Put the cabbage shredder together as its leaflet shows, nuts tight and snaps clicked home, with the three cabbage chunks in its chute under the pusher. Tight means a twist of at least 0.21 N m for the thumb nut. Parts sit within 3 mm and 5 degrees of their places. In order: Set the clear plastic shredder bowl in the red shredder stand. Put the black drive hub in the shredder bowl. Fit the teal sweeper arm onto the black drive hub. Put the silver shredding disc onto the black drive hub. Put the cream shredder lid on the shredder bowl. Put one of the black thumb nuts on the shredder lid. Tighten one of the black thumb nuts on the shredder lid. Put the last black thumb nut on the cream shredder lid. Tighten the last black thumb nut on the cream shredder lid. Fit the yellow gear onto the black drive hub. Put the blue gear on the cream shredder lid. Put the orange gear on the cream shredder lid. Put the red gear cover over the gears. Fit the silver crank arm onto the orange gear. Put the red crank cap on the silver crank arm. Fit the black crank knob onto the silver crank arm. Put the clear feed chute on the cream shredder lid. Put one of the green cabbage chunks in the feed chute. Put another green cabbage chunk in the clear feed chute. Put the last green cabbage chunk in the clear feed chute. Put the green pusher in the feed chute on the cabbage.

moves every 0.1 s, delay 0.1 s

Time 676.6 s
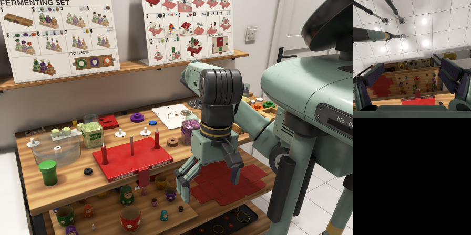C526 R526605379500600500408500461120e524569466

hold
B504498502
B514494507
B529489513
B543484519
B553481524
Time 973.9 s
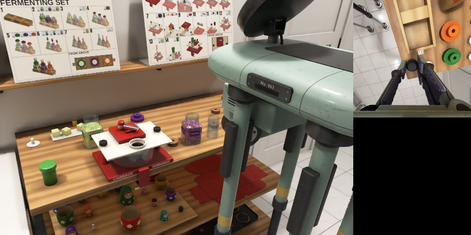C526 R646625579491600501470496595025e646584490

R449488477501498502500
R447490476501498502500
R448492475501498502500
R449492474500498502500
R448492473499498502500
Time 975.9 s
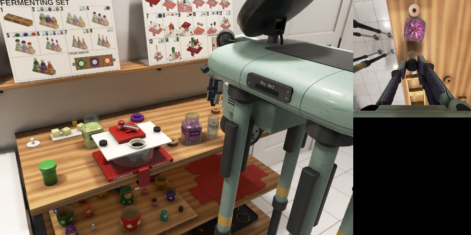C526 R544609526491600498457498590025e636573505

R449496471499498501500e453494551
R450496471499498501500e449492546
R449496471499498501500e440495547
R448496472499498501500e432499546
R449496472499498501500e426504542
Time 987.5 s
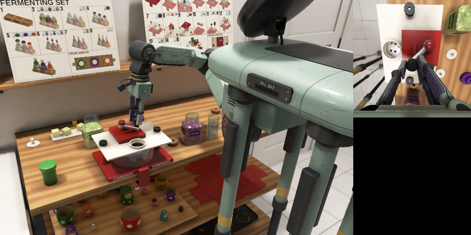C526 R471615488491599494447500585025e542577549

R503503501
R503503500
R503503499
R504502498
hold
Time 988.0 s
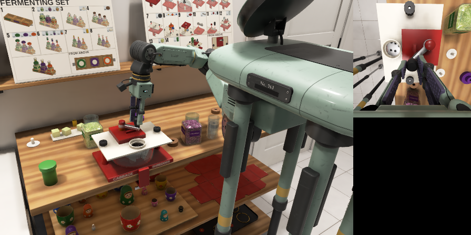C526 R471615488490599495448499585025e543577549

R504503497
R504503496
R503503495
R501502497500500499500
R500501499
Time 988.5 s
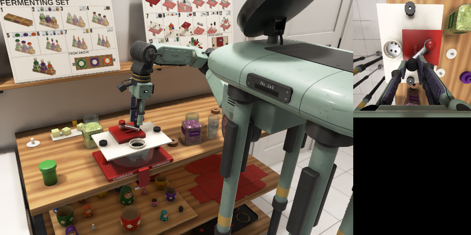C526 R471615487490599496448498585025e543577549

R499500500
R499499501499501499500
R499500501
R499502501
hold
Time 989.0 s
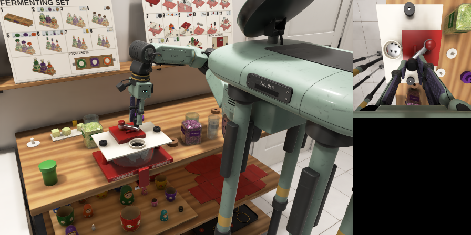C526 R471615487490599495449499586025e542576549

R499503500
hold
R500503500
R496503498
R495503498
R495503498
R496503500
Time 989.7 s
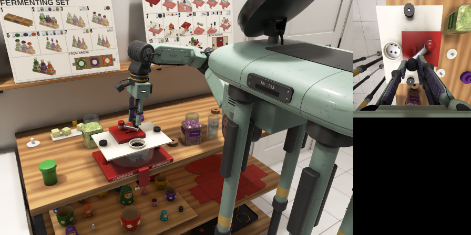C526 R470615487491599495449500586025e541576548

R496503502
R495503503
hold
R497503502
R498503501
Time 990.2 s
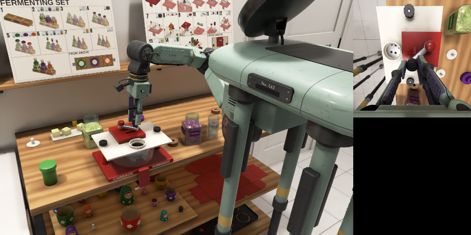C526 R470615487491599495449500586025e541576548

hold
R498502501500500500500
R498502502
R497501503
R496499504
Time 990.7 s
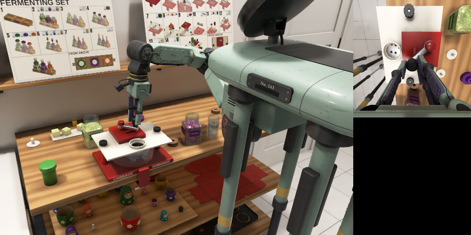C526 R470615487492599494448501586025e541576548

R497500504
hold
R498502502
R498503501
R499503500
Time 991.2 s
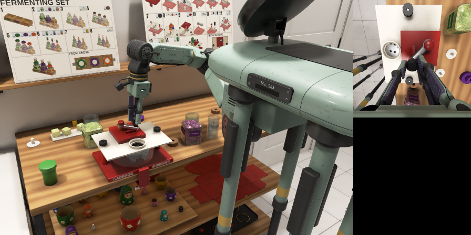C526 R470615488492600494448501586025e541576548

R500502500
R501502500
R501502500500499500500
hold
R500502501
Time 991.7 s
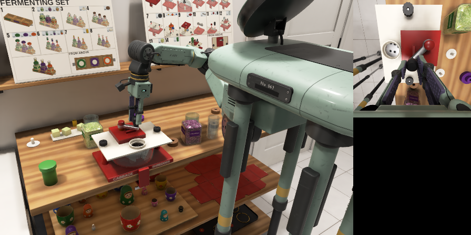C526 R470615488491599495448500585025e542577549

R499503501
hold
R499504500
R500504500
hold
R500503500
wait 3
R500503501
hold
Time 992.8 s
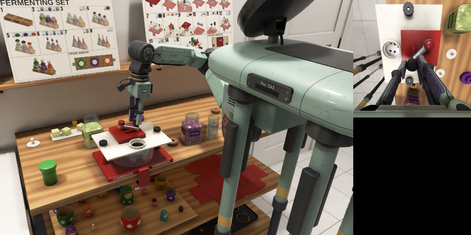C526 R471615488491599494448500585025e542577549

R501503501
hold
R502503501
hold
R503503500
R502503499
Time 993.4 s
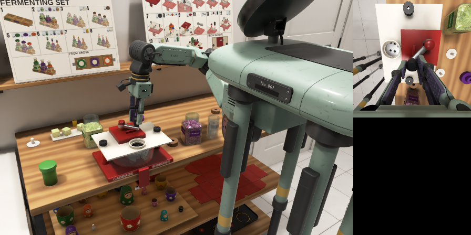C526 R471615488491599494448500585025e543577549

R502503498
R502503498
R502502498
R501503497
R501503497
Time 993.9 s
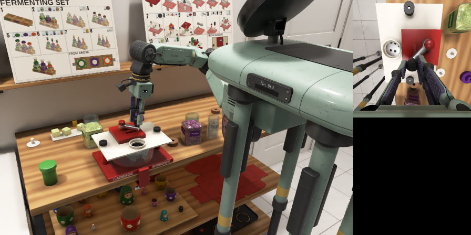C526 R471615488490599495448499586025e543577549

R501502497
R501503499
R501503500500500499500
hold
R500502501500501499500
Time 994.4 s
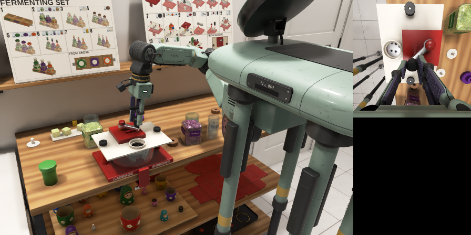C526 R471615487490599495448499586025e542576549

R500503501
R501503500
R500503498
hold
R499503499
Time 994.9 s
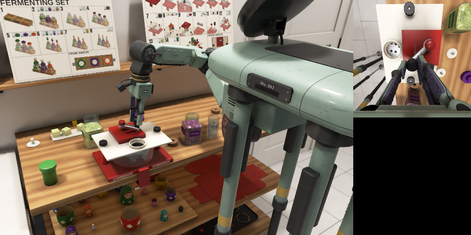C526 R471615487490599495449499586025e542576549

R498503499
hold
R497502499
R497503500
R497503501
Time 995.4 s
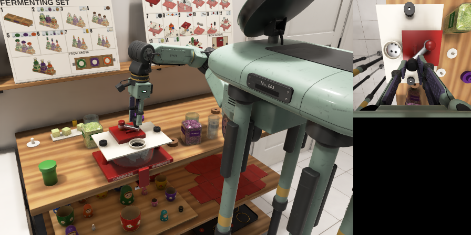C526 R471615487491600495449500586025e541576548

R499503502
R499503503
R500503503
R501503502
R500503501500501500500
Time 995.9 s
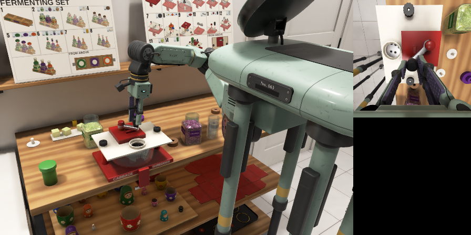C526 R470615487491599495449500586025e542576549

R500503501500502500500
R500502501500500500500
R500503501501497500500
hold
R500503500
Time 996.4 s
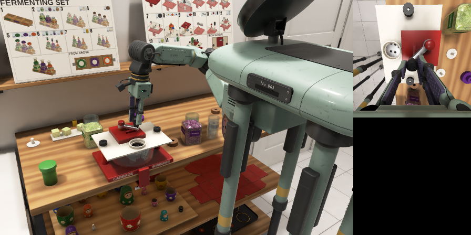C526 R471615487491599495448500586025e542577549

R501503500500502500500
R500503500500504500500
R500503499500502499500
R499503500500498499500
R500503500500496499500
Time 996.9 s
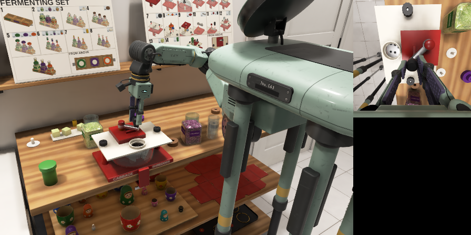C526 R471615487490599495451499587025e542576548

R500502500
R499503499500501500500
R499503500500503500500
hold
R499503501500499500500
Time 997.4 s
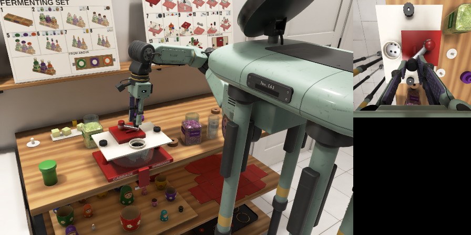C526 R471615487491599495450500587025e542576548

hold
hold
R499505500
R499508499501500499500
R499511499
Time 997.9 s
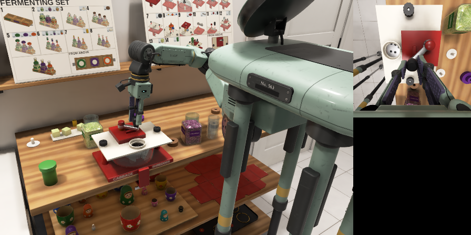C526 R471615487491599495449500586025e542576549

R499513500
hold
R499511500
R499507500
R499503500
R499500500
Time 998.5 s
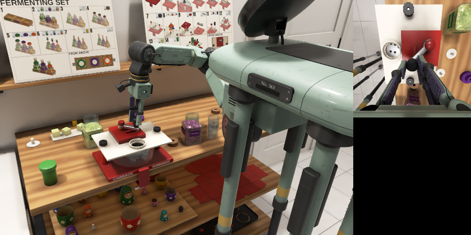C526 R471615487491599496449499586025e542576548

R499498500
hold
R500499499
hold
hold
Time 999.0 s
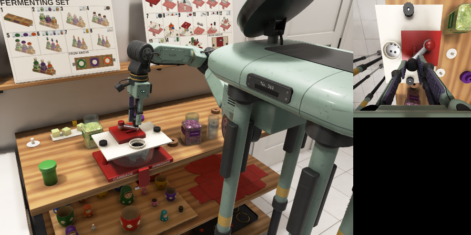C526 R470615487492600495449500586025e541576548

hold
R500502500
R500503501500498500500
R501503505499492500500
R501502508499485500500
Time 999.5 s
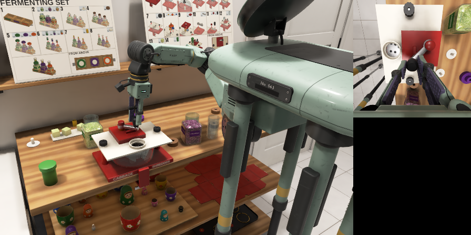C526 R470615487491600495447499585025e541576548

R501502511500481499500
R500502511500480499500
R499502511500480499500
R499502511500480499500
R498502511501481499500e500505502
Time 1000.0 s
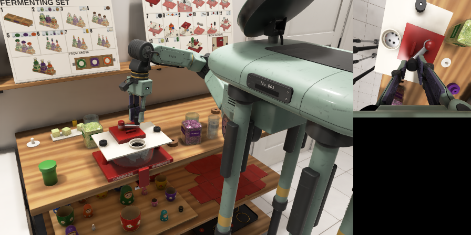C526 R471615492494599492422500563025e542583551

R497502511501481499500e504496500
R497502511500481499500e503498500
R496503510500480500500e502499500
R495502510500480500500e502495499
R495502510501481499500e499497499
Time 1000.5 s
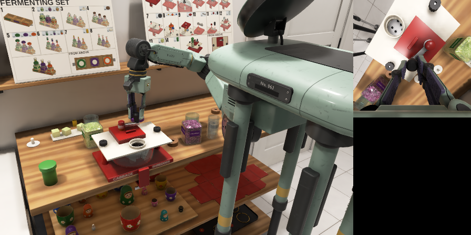C526 R469615498497599490404500529025e543583551

R494502509501481499500e494503499
R494502508500483500500e496501499
R498502504500493500500e504488497
R502502499501504499500e508484497
R504502496501510499500
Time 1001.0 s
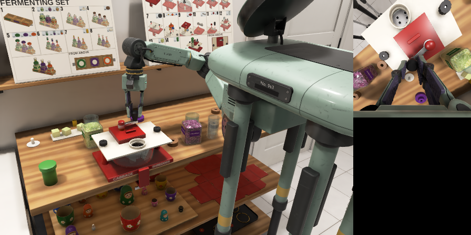C526 R467615501498600490401500512025e543580550

R504502495500511499500
R503502497500507499500
hold
hold
hold
R500500500500500500500
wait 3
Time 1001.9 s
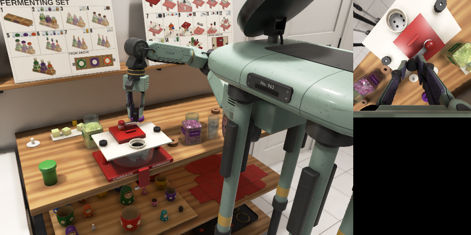C526 R468615499497600491402499522025e545578550

R500500500500500500511
hold
hold
hold
hold
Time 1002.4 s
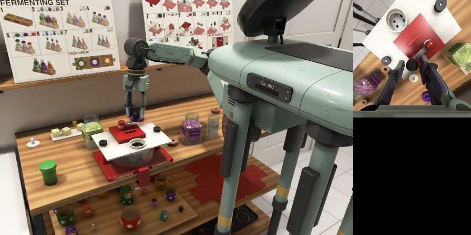C526 R468615499497600491402499522036e545578550

hold
R501492501500500499500
R501484501
R501478501
R500477501
R500475501
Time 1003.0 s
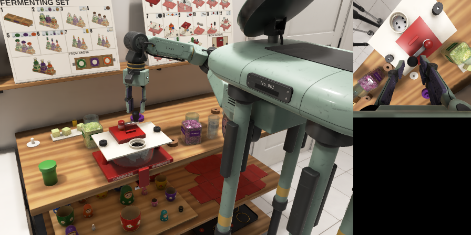C526 R469608500498600491402500522036e545575549

R499475500
R500483500
hold
hold
hold
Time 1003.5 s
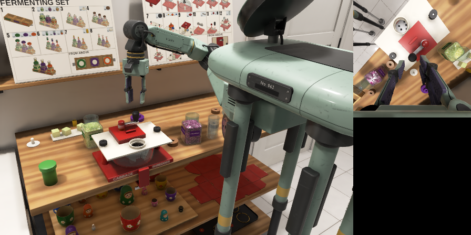C526 R469600500498600491402500522036e544571547

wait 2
B500504500
B500510500
B499518500
B499526500
B499532500
